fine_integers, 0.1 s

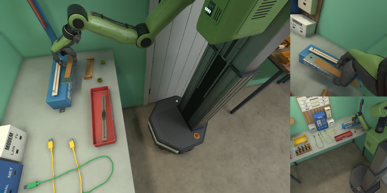R 653 -206 941, 1 5 -100, 97 -23 -1, 30, tips 15 23 124, 24 68 126, 7 69 125, -10 38 59. Base. Camera 506 366 1419, -22 -50 -84, -94 35 4
65256,-20647,94103,-24345,-19236,-579,3009,1516,2294,12413,2374,6754,12561,653,6853,12536,-987,3771,5868,0,0,0

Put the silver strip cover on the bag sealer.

69271,-19772,94407,-24000,-19656,-682,1510,1594,3060,12327,2309,6254,12455,633,6587,12433,-989,3763,5866,-1,0,0
